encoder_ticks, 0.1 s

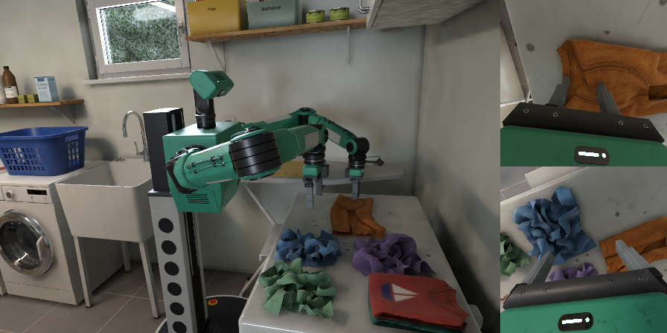R joints 113 42 -101 122 -74 85 -93, 464 -147 147, 1 1 -100, 17 98 1, 110. L joints 101 41 -110 97 101 -74 -138, 612 208 30, -2 -7 -100, -17 -98 8, 48. Torso joints 554. Base. Camera 531 -1210 551, -24 93 -26, 97 24 -6
3337,2529,895,3432,1211,3010,991,110,3202,2517,801,3146,3194,1202,482,48,554,0,0,2048

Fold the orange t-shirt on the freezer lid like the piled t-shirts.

3337,2529,896,3431,1212,3011,990,110,3192,2517,798,3145,3185,1210,482,48,554,0,0,2048
